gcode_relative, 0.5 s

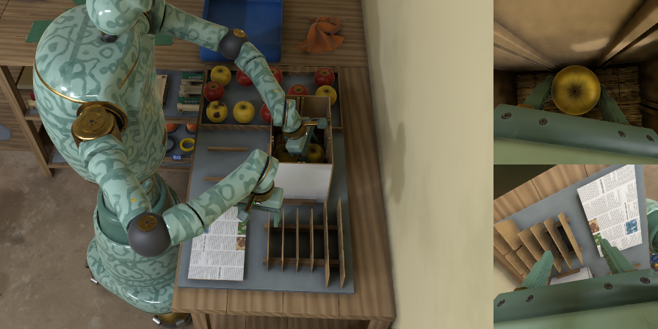R 449 -318 203, -1 1 -100, -99 17 1, 78. L 601 3 69, 45 0 -89, -27 -95 -14, 70. Base. Camera 483 -1120 1454, -5 61 -79, 100 5 -2

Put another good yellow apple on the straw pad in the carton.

T2 G91 G1 X0.2 Y0.2 Z-5.5 A0.0 B0.0 C0.0 S67.1
